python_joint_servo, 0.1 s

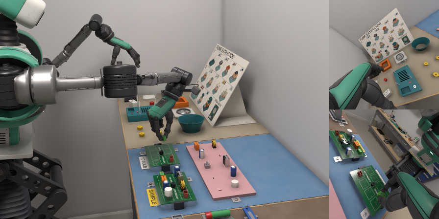R joints 96 10 -103 53 -68 111 26, 503 -91 70, 0 0 -100, -95 -31 0, 1, tips 15 34 124, 17 56 126, 6 45 63, -11 42 56, -22 41 51. L joints 34 56 1 121 56 -98 25, 478 333 233, 0 0 -100, -100 0 0, 96, tips 15 12 123, 21 -106 124, 4 -106 125, -13 -107 122, -28 -104 102. Torso joints 235. Base. Camera 141 -1266 622, 28 89 -35, 95 -32 -4
right.servo_j([1.668, 0.166, -1.806, 0.923, -1.183, 1.941, 0.453])
right.gripper.move(0.001)
right.move_thumb(0.015, 0.034, 0.124)
right.move_index(0.017, 0.056, 0.126)
right.move_middle(0.006, 0.045, 0.063)
right.move_ring(-0.011, 0.042, 0.056)
right.move_little(-0.022, 0.041, 0.051)
left.servo_j([0.598, 0.983, 0.023, 2.118, 0.981, -1.716, 0.441])
left.gripper.move(0.096)
left.move_thumb(0.015, 0.012, 0.123)
left.move_index(0.021, -0.106, 0.124)
left.move_middle(0.004, -0.106, 0.125)
left.move_ring(-0.013, -0.107, 0.122)
left.move_little(-0.028, -0.104, 0.102)
torso.move(0.235)
base.move(0.000, 0.000, 0.000)

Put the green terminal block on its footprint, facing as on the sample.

right.servo_j([1.648, 0.257, -1.754, 1.033, -1.071, 1.846, 0.761])
right.move_thumb(0.016, 0.045, 0.121)
right.move_index(0.018, 0.045, 0.122)
right.move_ring(-0.011, 0.043, 0.055)
left.servo_j([0.600, 0.984, 0.024, 2.119, 0.983, -1.717, 0.442])
